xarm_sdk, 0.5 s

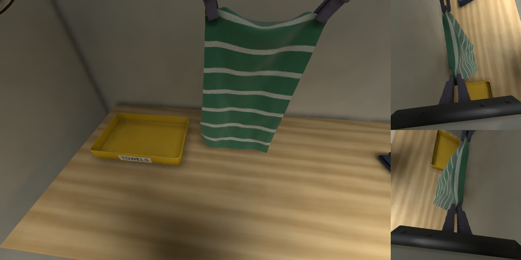R 602 -234 1317, 34 28 -90, 94 -2 35, 7. L 607 12 1318, 32 -30 -90, -94 2 -34, 10. Base. Head 6 45. Camera 151 8 1370, 71 7 -70, 10 -100 0
right.set_servo_cartesian([602.4, -234.2, 1316.9, 158.8, -15.9, 94.9])
right.set_gripper_position(49)
left.set_servo_cartesian([607.3, 12.1, 1317.6, -159.0, -16.1, -97.2])
left.set_gripper_position(68)
base.move(0.0, 0.0, 0.0)
head.move(5.6, 44.8)

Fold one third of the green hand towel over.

right.set_servo_cartesian([668.1, -239.0, 1309.6, 148.6, -13.6, 97.1])
right.set_gripper_position(55)
left.set_servo_cartesian([673.2, 8.3, 1310.6, -148.4, -13.8, -99.3])
left.set_gripper_position(34)
